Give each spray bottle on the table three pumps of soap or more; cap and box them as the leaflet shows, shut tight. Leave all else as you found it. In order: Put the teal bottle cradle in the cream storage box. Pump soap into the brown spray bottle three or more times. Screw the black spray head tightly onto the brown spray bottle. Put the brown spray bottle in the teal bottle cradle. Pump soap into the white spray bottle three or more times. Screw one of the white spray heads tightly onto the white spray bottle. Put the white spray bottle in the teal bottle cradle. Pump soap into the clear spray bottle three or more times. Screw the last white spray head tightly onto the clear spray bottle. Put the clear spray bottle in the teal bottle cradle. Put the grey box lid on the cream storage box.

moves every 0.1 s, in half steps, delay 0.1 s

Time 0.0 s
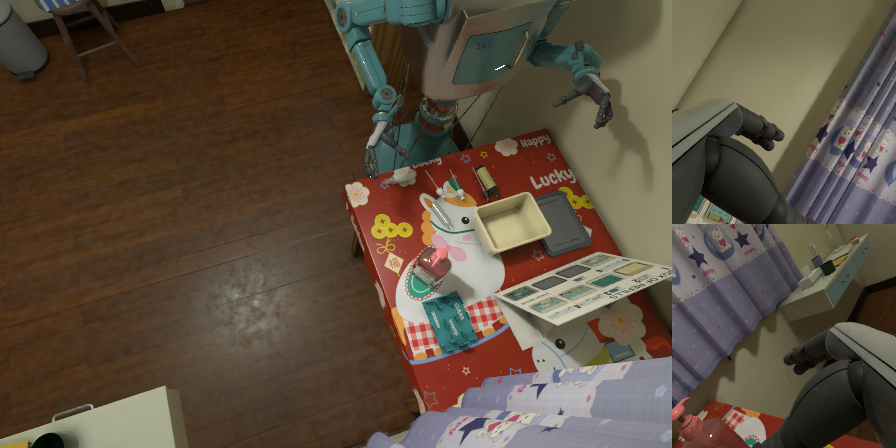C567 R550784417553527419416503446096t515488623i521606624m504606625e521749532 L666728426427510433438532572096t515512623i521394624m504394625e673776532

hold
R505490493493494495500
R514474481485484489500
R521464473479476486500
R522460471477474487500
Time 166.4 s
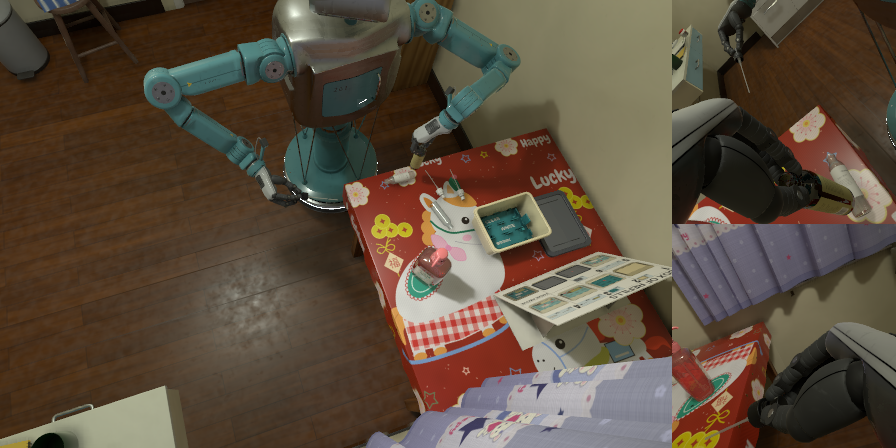C567 R480803400590542495494499400004t515536624i521555626m504556625e392734444 L581794440508600503592492537012t515469624i521444626m504442625e642764498

B548536502
B547534502
B542531502
B535526502
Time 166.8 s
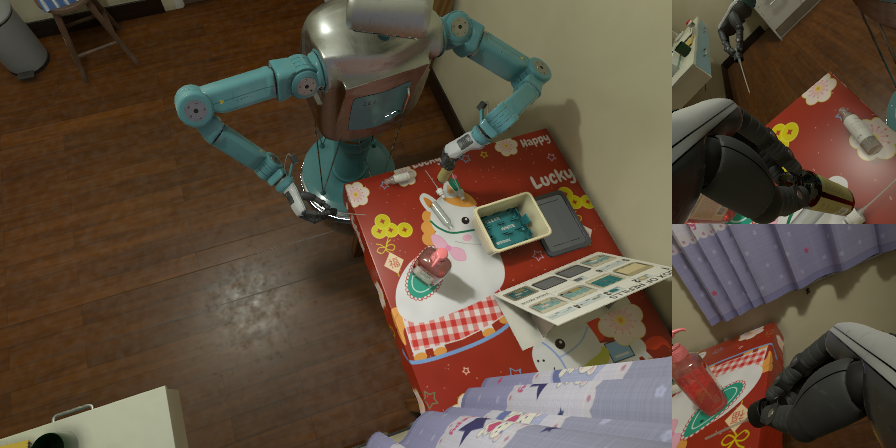C567 R503803386590543495495500400004t515536624i521555626m504556625e415734430 L603794426508600503592492538012t515469624i521444626m504442625e664764485

B526519502
B516511501
hold
hold
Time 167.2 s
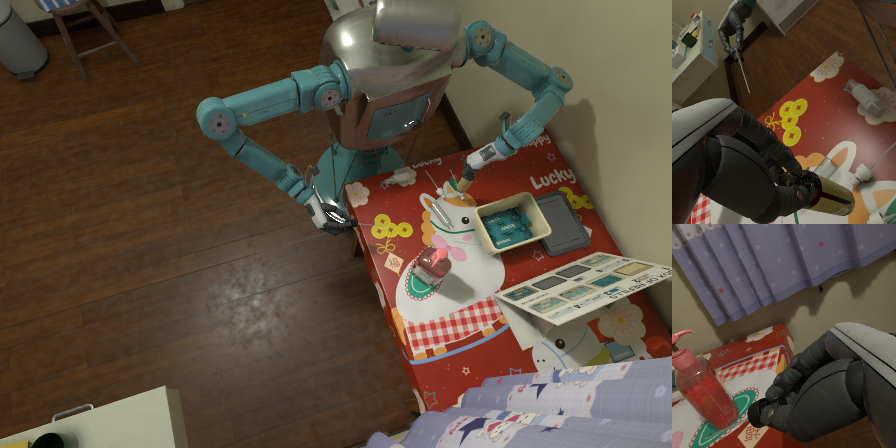C567 R517803378590543496496500400004t515536624i521555626m504556625e428734421 L617794419507600503592492538012t515469624i521444626m504442625e677764478

hold
hold
hold
hold
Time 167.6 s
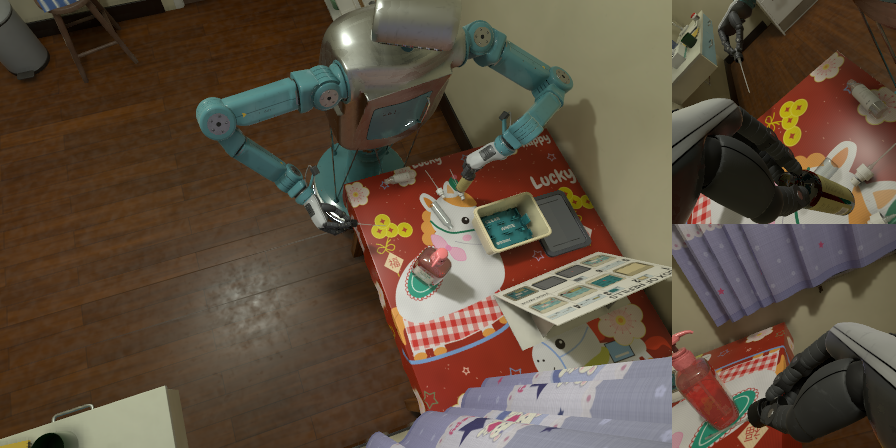C567 R516803378590543496495499400004t515536624i521555626m504556625e428734422 L616794419508600503592492538012t515469624i521444626m504442625e677764478

R528526506496488493500
R558550512491478486500 Lt500492498
R576560512492472483500
R581556513495470487500t501517494i500490497m500491495
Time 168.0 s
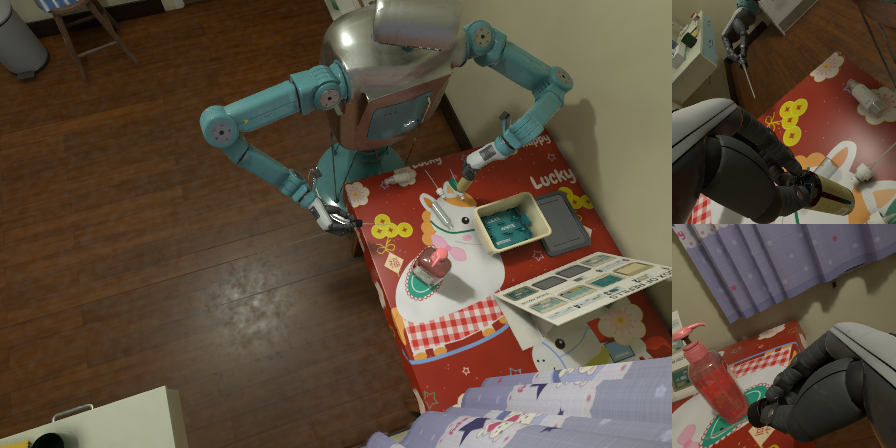C567 R522808379593538502503496400004t515536624i521555626m504556625e429744419 L616794419508600503592492538012t515469624i521444626m504442625e677764478

R583552515498468490500t501519493i499489496m500490495
R581552515502466491500i499489496
R581554517507466494500t501518493
R580556520507468496500
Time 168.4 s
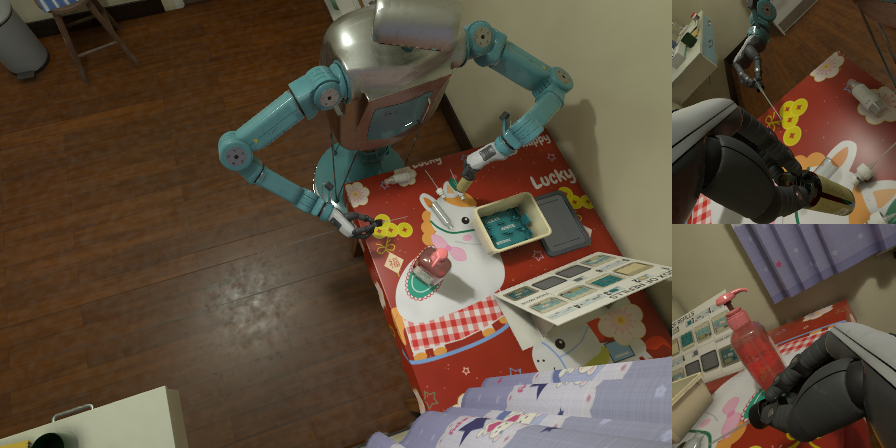C567 R539819383593529523526494404003t515536624i521554626m503555625e437765414 L616794419508600503592492538012t515469624i521444626m504442625e677764478

R578558522510468498500
R570556522510470498500
R544534513508482500500
R515512505502494502500
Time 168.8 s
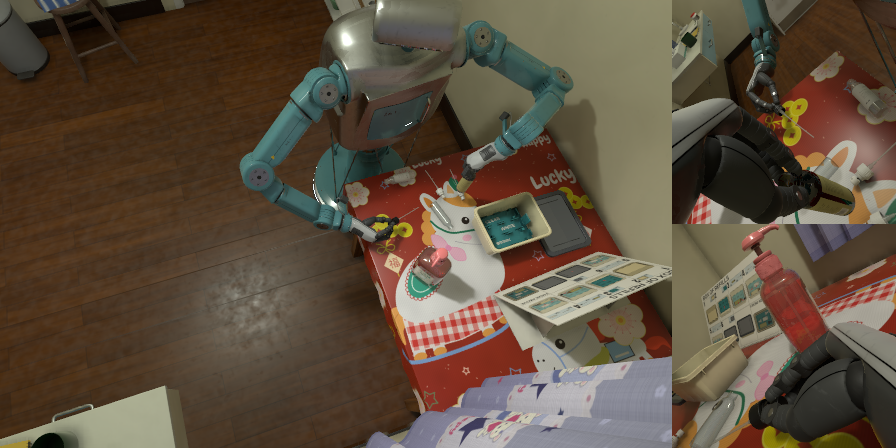C567 R556831388585524546548499412003t515537624i521554626m503555625e451777405 L616794419508600503592492538012t515469624i521444626m504442625e677764478

Rt500515495i499491497
Rt499512496i500493497m502492496
R500500500
R498506500
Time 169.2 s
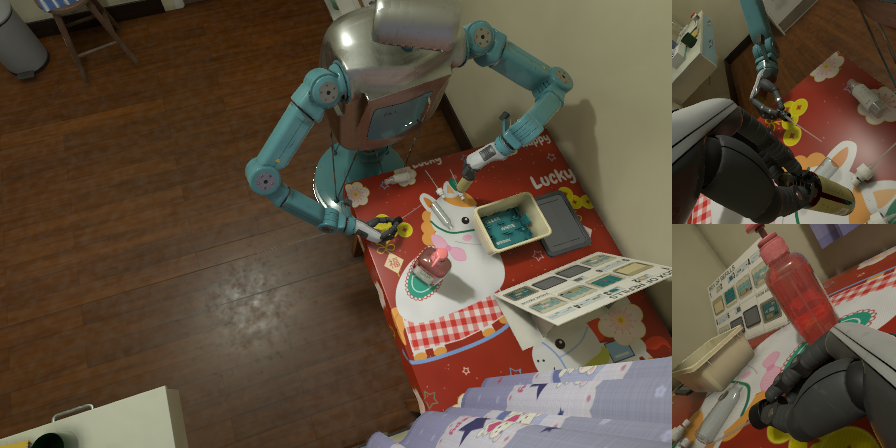C567 R557833389584524548550500413004t515536624i521555626m503555625e454778404 L616794419508600503592492538012t515469624i521444626m504442625e677764478

R494518499502500498500
R493526497
R493526497t500514495
R494524499502500500500
